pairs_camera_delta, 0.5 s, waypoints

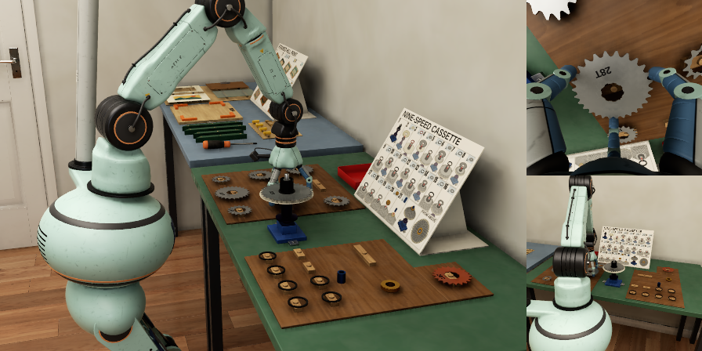R 64 55 1890, 0 94 34, 58 -27 76, 111, tips 0 -66 147, 53 30 147, -55 31 147. Base. Camera 718, -1 -94 -33

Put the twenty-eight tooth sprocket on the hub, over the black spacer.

position x=-3 y=-105 z=-144 rotation rx=-0.1 ry=-1.0 rz=-0.9 grip=-15 thumb thumb_x=+0 thumb_y=+2 thumb_z=+1 index index_x=-5 index_y=-2 index_z=+0 middle middle_x=+5 middle_y=-2 middle_z=+1 | base forward=+0 left=+0 turn_left=+0.0
